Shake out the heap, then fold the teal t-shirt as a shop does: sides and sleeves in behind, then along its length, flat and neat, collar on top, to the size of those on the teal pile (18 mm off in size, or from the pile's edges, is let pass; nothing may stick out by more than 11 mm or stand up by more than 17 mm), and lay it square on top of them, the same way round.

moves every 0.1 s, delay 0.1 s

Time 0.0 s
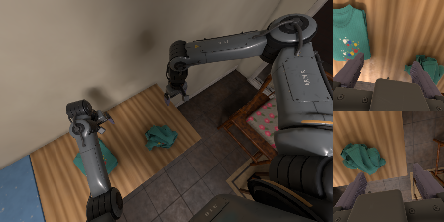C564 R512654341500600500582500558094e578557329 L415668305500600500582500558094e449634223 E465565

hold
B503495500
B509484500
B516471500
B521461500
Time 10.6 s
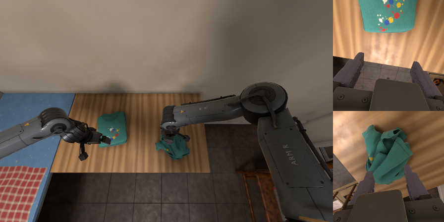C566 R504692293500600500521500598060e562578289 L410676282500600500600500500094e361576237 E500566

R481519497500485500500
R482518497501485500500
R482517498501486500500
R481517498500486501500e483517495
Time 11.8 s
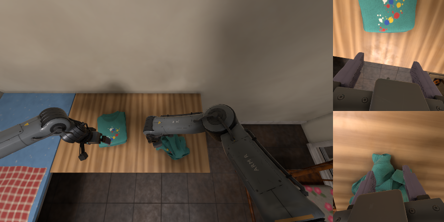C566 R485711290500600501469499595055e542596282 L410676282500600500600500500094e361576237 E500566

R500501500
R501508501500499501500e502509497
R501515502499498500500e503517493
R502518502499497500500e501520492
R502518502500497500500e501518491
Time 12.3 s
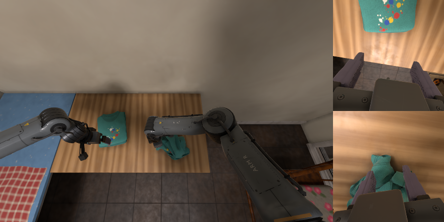C566 R485715291500600500467500594055e543602280 L410676282500600500600500500094e361576237 E500566

R502518503500497500500
R501518502500498500500
R501517501e497513492
R501515500e500515491
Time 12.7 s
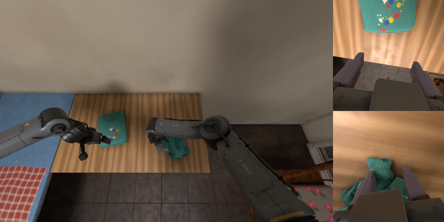C566 R486724291500600499463501593055e541608276 L410676282500600500600500500094e361576238 E500566

R501514500
R500513500
R500509500
hold
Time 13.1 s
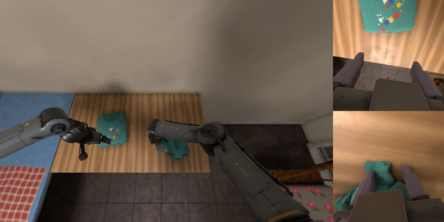C566 R486729291500600499463501593055e540612273 L410676282500600500600500500094e361576237 E500566

R500505500501499501500
hold
hold
hold
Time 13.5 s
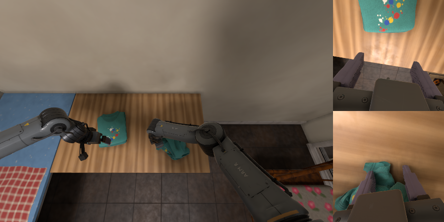C566 R486729291500600498462502593055e539612273 L410676282500600500600500500094e361576237 E500566

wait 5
R500504500501500501497
hold
R500504500502500501496
hold
R500504501501500501497
hold
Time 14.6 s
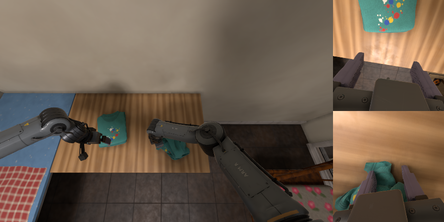C566 R486729291500600499462501593049e540612273 L410676282500600500600500500094e361576237 E500566

R500504501501501501497
hold
R500504501502500501497
hold
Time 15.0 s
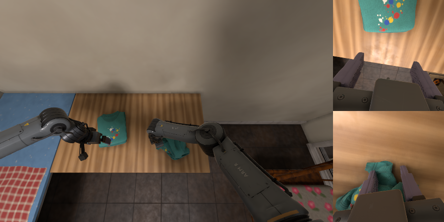C566 R486729291500600498463502593044e540612273 L410676282500600500600500500094e361576237 E500566

R500504501502500501497
hold
R499504501501500501497
hold
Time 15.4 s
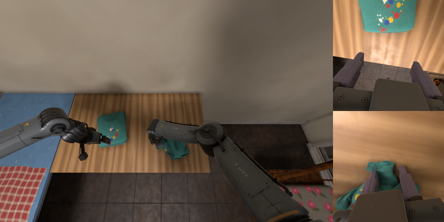C566 R486729291500600499463501593039e540612273 L410676282500600500600500500094e361576237 E500566

R500504501501500501497
hold
R500504501502500501497
hold
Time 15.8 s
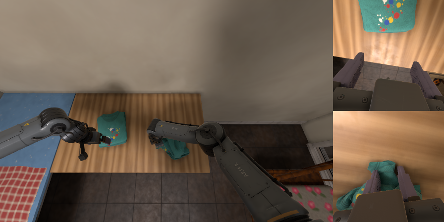C566 R486729291500600498463502593034e540612273 L410676282500600500600500500094e361576237 E500566

R500504502501500501497
hold
R500504501501500501497
hold
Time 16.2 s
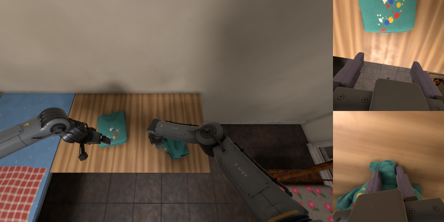C566 R486729291500600498463502593029e540612273 L410676282500600500600500500094e361576237 E500566

R500504501501500501497
hold
R500504501502500501497
hold
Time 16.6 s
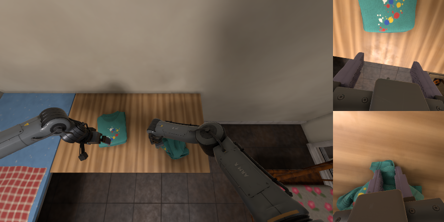C566 R486729291500600499463501593024e540612273 L410676282500600500600500500094e361576237 E500566

R500504501501500501497
hold
R500504501501500501497
hold
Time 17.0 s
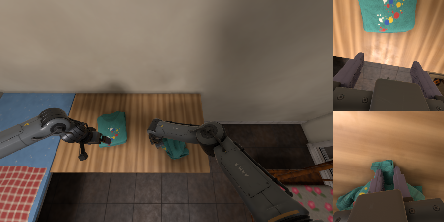C566 R486729291500600499463501593020e540612274 L410676282500600500600500500094e361576237 E500566

R500504501501500500497
hold
R500504501501500501497
hold
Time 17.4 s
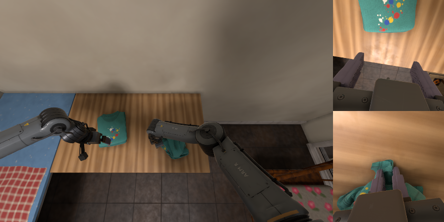C566 R486729291501600499462501593017e540612273 L410676282500600500600500500094e361576237 E500566

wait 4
R500504501501500501492
R500504501501500501492
R500504501501500501492
hold
R500504501501500500495
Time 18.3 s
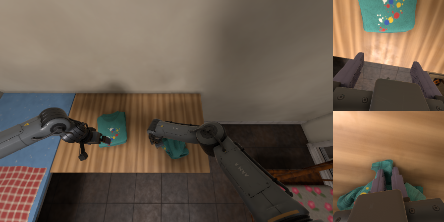C566 R486729291500600499462501593009e540612274 L410676282500600500600500500094e361576237 E500566

hold
hold
hold
hold
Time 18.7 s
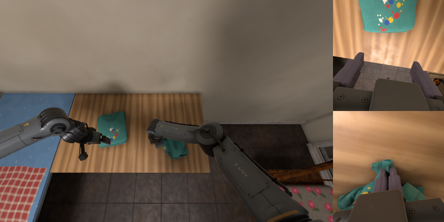C566 R486729291500600500462501593005e540612273 L410676282500600500600500500094e361576237 E500566

hold
hold
R500505500500500501490
hold
hold
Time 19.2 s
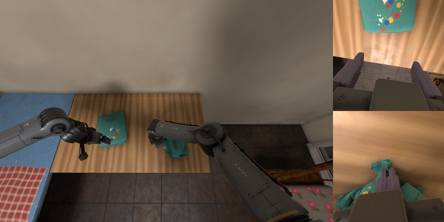C566 R486729292500600499462501593004e540612273 L410676282500600500600500500094e361576237 E500566

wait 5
R502492500501501501500
R504479501501502501500
R505473503500503500500
R504471503500503500500
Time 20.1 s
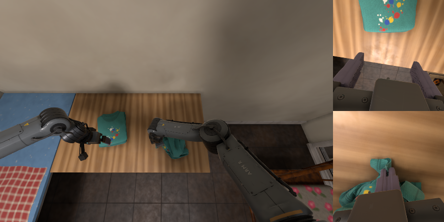C566 R487723292499600500464500593003e546608277 L410676282500600500600500500094e361576237 E500566

R506469504500503502500
R510467506500504504500
R511467507499504505500e530480512
R510467507499504504500
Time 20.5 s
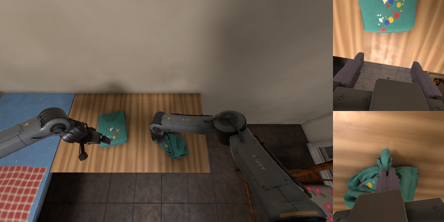C566 R490708294495600500470498595003e558600283 L410676282500600500600500500094e361576237 E500566

R509467507499505504500
R510467506499505505500
R510467506500504505500
R510467507500504504500
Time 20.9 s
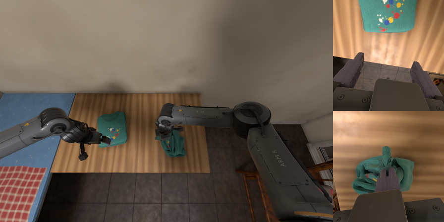C566 R495694297488599500476497597003e570593285 L410676282500600500600500500094e361576237 E500566

R510467507499505504500
R509467507499505504500e523482501
R508466508499503505500e523481500
R505466510499502506500e520484499
